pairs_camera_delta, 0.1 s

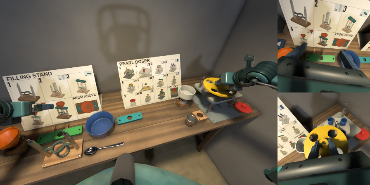R 414 -46 569, 8 7 99, 99 10 -9, 29. L -422 63 458, -11 7 99, 99 -9 12, 110. Base. Camera 578, 0 -74 -67

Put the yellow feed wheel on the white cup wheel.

R: position x=+37 y=-22 z=+25 rotation rx=+0.2 ry=+7.1 rz=+5.9 grip=-11 | L: position x=+0 y=+0 z=+0 | base forward=+0 left=+0 turn_left=+0.0
